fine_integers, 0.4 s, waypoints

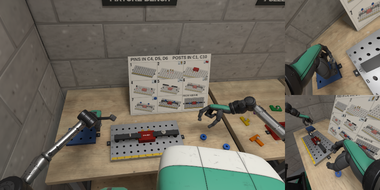R 494 -214 156, -44 54 -72, 77 64 1, 42, tips 15 18 124, 24 75 126, 6 75 125, -10 40 66, -21 39 60. L 511 333 96, -1 0 -100, -100 -8 1, 10, tips 17 -29 106, 18 -64 108, 7 -45 64, -10 -42 57, -22 -41 52. Base. Camera -37 147 888, 70 -4 -71, -2 -100 4
49422,-21439,15552,-10287,-21882,-4260,4225,1510,1791,12428,2384,7530,12577,649,7501,12527,-980,4003,6607,-2139,3880,5953,51062,33268,9603,23068,-21219,-66,1018,1728,-2927,10617,1837,-6426,10752,652,-4464,6399,-1045,-4211,5735,-2184,-4132,5171,0,0,0

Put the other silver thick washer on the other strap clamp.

49460,-21397,15540,-10298,-21881,-4268,4223,1514,1797,12429,2386,7533,12576,650,7504,12524,-983,4060,6578,-2119,3891,5999,51105,33300,9574,23067,-21216,-84,0,1721,-3133,10505,1904,-5941,10553,653,-4466,6391,-1063,-4230,5717,-2150,-4132,5162,140,-1614,911
